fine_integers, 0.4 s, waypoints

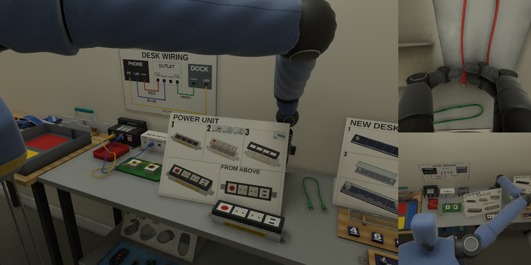R 807 -618 5, 7 6 -100, 100 3 7, 3, tips 0 -15 159, 15 7 160, -15 14 160. Base. Camera -187 -763 593, 83 40 -38, 43 -90 0
80690,-61777,457,21846,22459,1452,274,0,-1495,15888,1517,699,16039,-1517,1359,16032,0,0,0

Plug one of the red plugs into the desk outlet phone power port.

80673,-61783,1854,21848,22458,1462,0,0,-1229,15783,1517,496,15938,-1517,1114,15935,1,0,-1
